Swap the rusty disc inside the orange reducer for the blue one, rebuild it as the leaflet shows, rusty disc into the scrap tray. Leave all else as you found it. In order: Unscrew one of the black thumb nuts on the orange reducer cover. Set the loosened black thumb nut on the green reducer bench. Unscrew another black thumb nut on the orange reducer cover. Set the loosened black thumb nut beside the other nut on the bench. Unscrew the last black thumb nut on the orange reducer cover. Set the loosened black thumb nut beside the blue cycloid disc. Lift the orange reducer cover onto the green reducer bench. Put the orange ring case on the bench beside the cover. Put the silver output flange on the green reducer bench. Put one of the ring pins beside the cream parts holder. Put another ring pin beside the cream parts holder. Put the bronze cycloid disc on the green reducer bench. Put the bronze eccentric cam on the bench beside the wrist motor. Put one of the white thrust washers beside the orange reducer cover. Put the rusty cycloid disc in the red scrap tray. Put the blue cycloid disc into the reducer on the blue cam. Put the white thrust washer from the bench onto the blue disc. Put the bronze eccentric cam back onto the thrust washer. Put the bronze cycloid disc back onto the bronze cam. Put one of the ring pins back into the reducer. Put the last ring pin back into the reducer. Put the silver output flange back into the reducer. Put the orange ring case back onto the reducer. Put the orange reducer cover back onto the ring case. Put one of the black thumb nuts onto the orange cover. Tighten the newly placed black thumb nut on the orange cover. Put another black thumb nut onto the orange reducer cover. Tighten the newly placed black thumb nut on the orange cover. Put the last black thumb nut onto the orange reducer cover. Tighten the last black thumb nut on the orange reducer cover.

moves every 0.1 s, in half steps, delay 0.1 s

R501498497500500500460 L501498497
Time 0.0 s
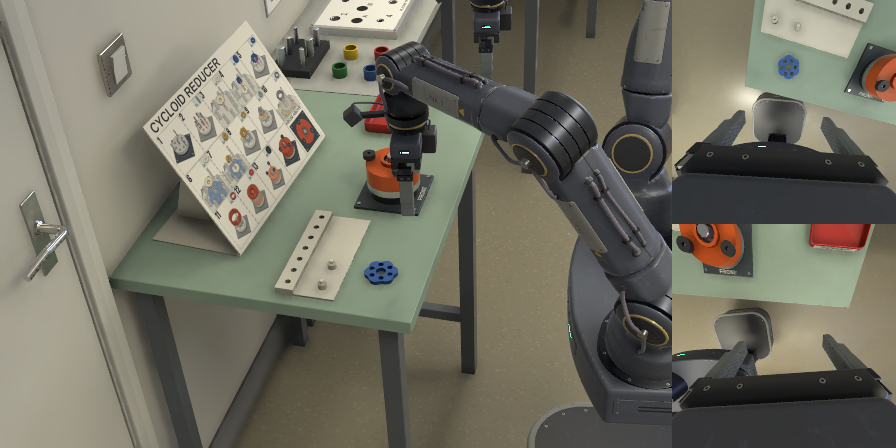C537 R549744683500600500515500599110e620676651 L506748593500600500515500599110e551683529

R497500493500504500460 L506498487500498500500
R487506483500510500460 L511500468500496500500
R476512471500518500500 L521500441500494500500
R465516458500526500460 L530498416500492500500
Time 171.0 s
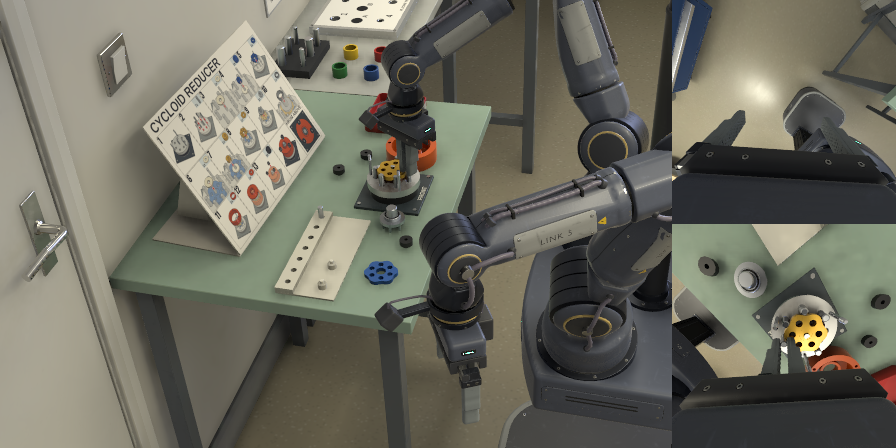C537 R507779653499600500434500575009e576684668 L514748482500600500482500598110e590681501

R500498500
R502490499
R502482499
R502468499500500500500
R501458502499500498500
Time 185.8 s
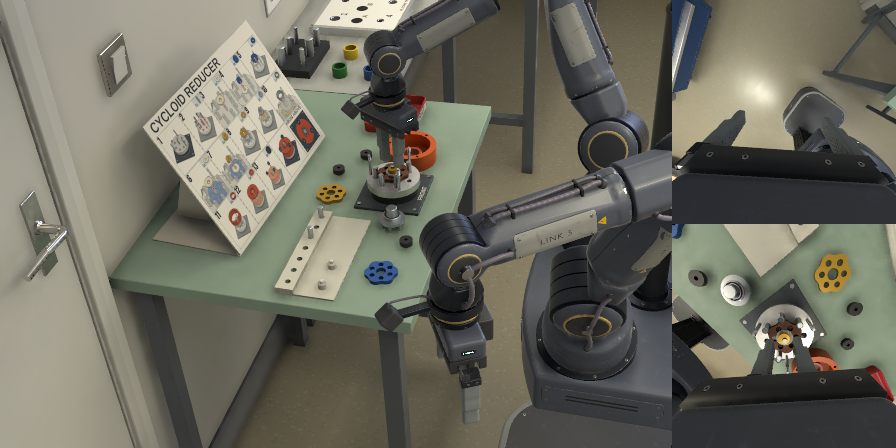C537 R500778657500600500434500575027e571687669 L514748482500600500482500598110e590681501

R503524501
R502514499
hold
R502500499500500500500
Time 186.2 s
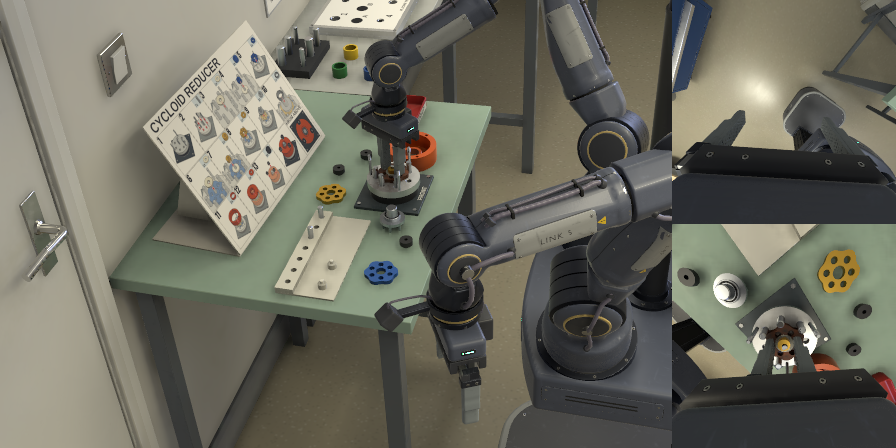C537 R500781657500600500434500575027e569688670 L514748482500600500482500598110e590681501

R502498499500500500473
hold
hold
hold
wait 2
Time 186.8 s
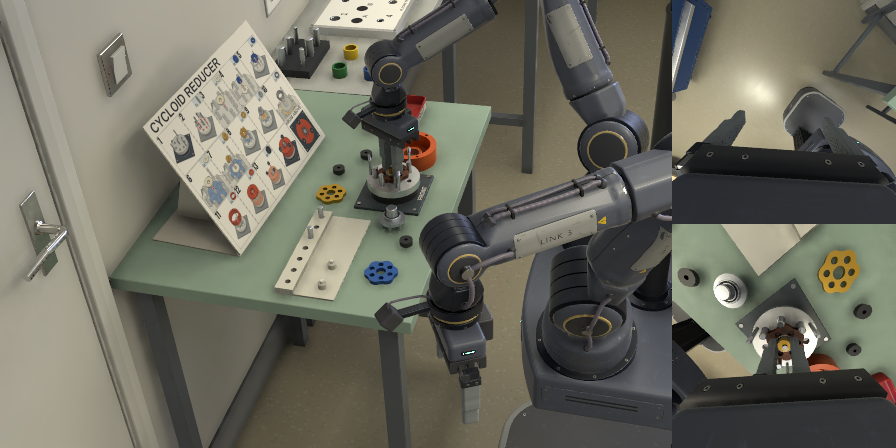C537 R500781657500600500434500575017e569688670 L514748482500600500482500598110e590681501

hold
R503490501
R503480501
R502466499
R502456499
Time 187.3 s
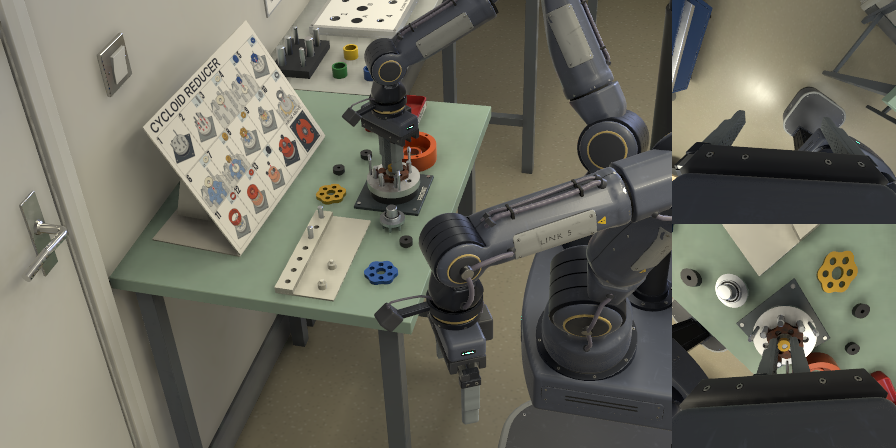C537 R500777657500600500434500575017e571687669 L514748482500600500482500598110e590681501

R503460501
R503470501
R502482499
hold
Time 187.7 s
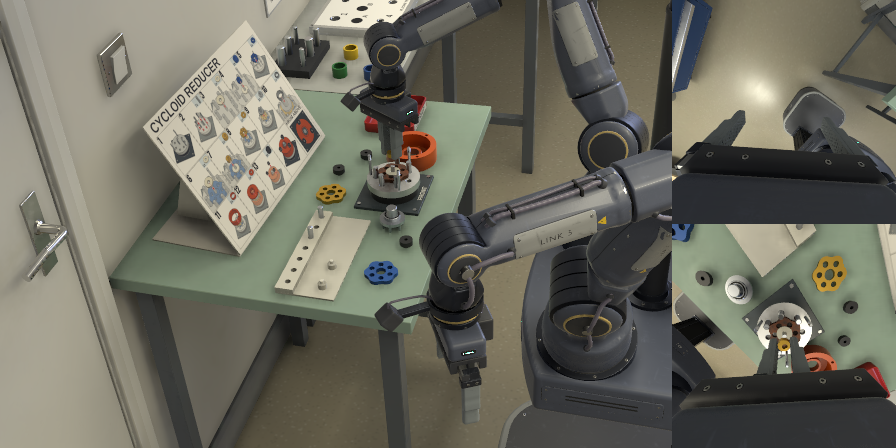C537 R500771657499600500434500575017e573685668 L514748482500600500482500598110e590681501

hold
hold
hold
R513488506
R528476513
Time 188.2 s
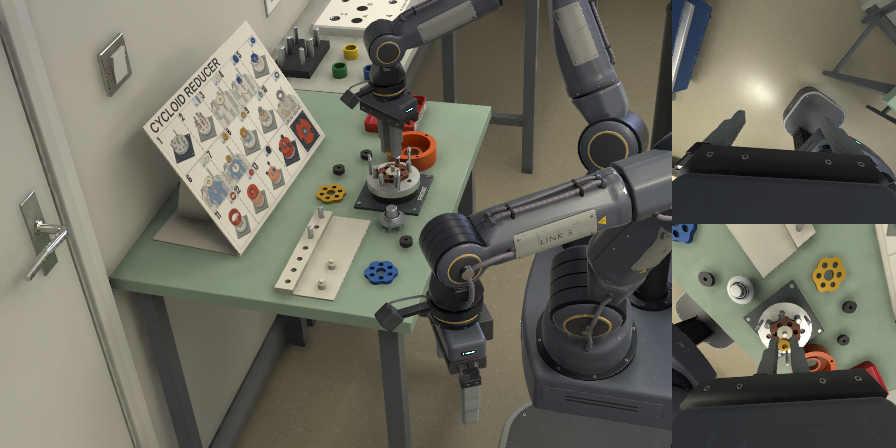C537 R501769658500600500434500575017e574685668 L514748482500600500482500598110e590681501

R555480526
R579492539
R591504543
R590516541
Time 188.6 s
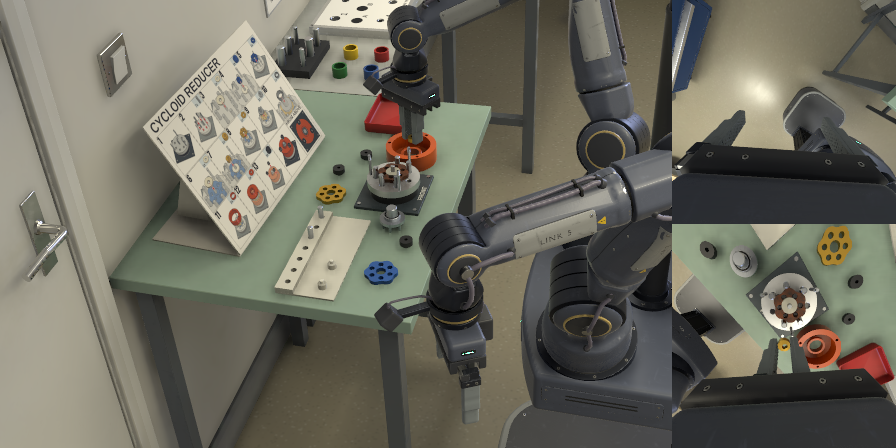C537 R515768665499600500434500575017e589680666 L514748482500600500482500598110e590681501

R572542533499500498500
R546566521
R523580510
R510584505
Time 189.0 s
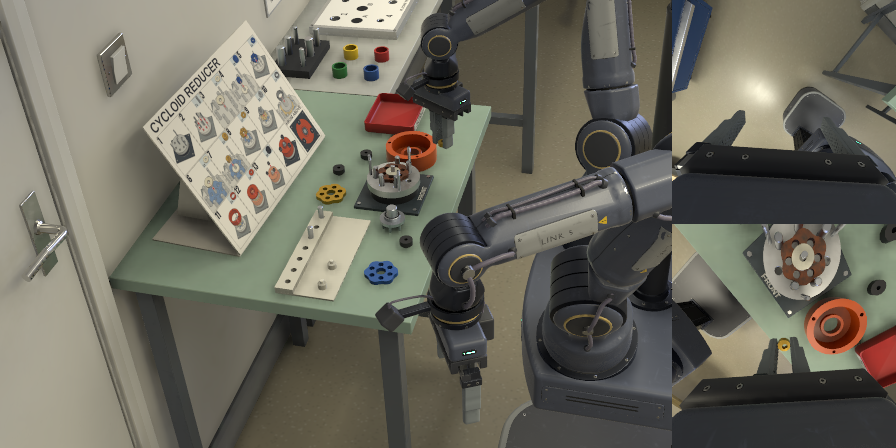C537 R526780670500600499434501575017e592680666 L514748482500600500482500598110e590681501

R504572500
R502558499
R502538499
R500520500
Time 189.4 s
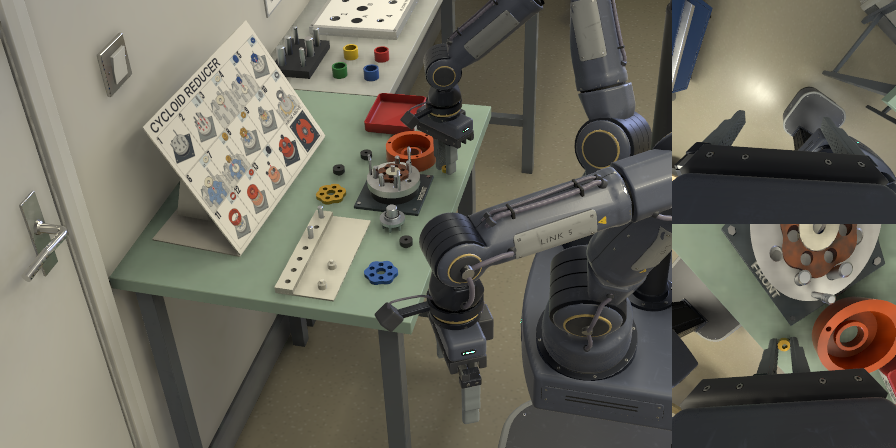C537 R527794670500600499434501575017e586683670 L514748482500600500482500598110e590681501

R501508502
hold
hold
R502500499500500500510
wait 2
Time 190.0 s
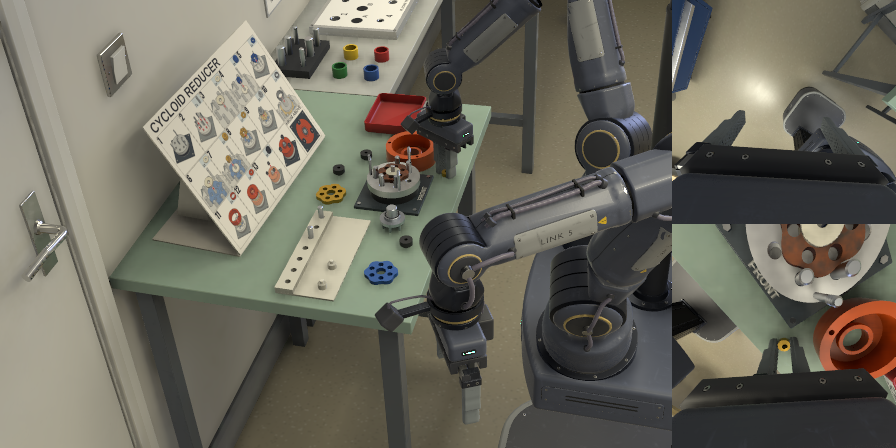C537 R527794670500600499434500575017e585684671 L514748482500600500482500598110e590681501

hold
hold
hold
R503488501
R501468502
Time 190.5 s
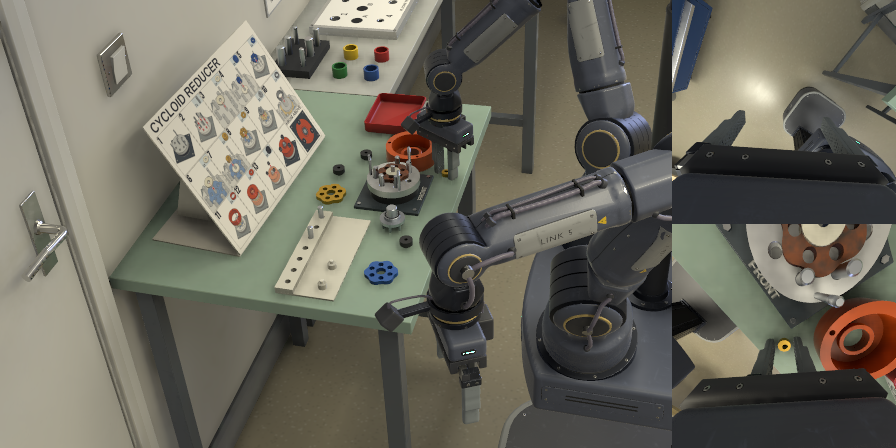C537 R527794670500600499434501575027e586683670 L514748482500600500482500598110e590681501

R500446500
R500426500
R497416497500500500509
R486412492
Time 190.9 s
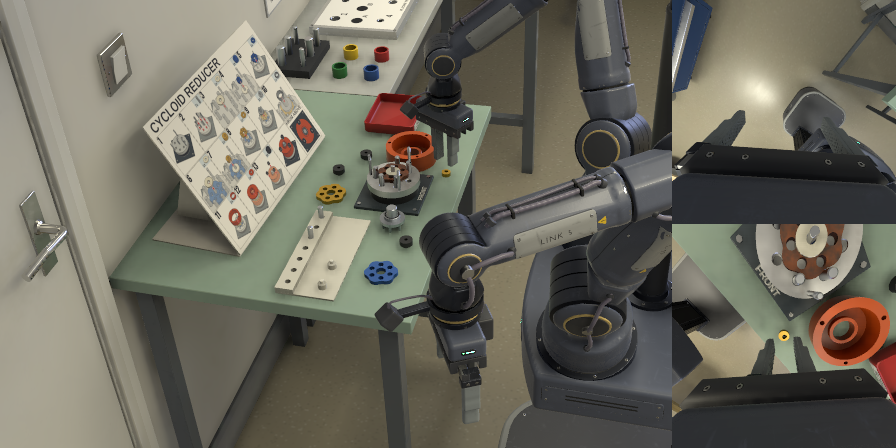C537 R527782670500600500434500575027e593680666 L514748482500600500482500598110e590681501

R464426484
R438452472
R417474461
R407490456e417528523
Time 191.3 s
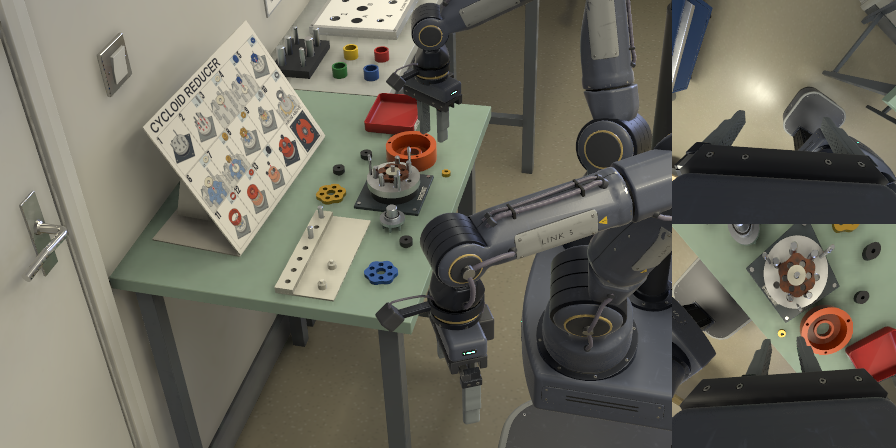C537 R517768665500600499434500575036e587681666 L514748482500600500482500598110e590681501

R418512463
R441540473
R466552483
R489546493
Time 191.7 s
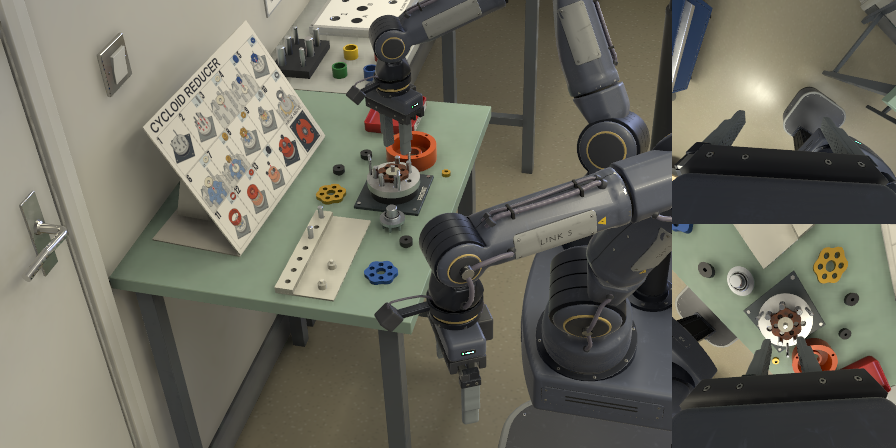C537 R501773658501600499434501575036e572687669 L514748482500600500482500598110e590681501

R502528499
R503512501
R503502501
hold
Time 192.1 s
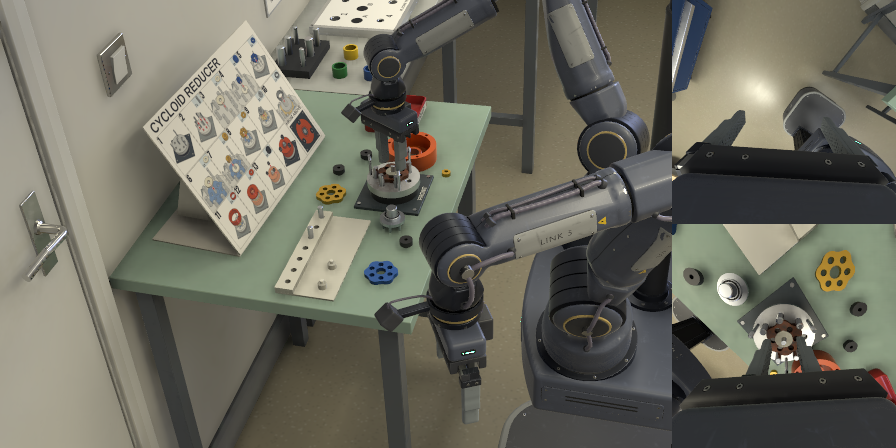C537 R500778658500600500434500575036e570688670 L514748482500600500482500598110e590681501

hold
R502500499
R502502499
R503506501
R503508501
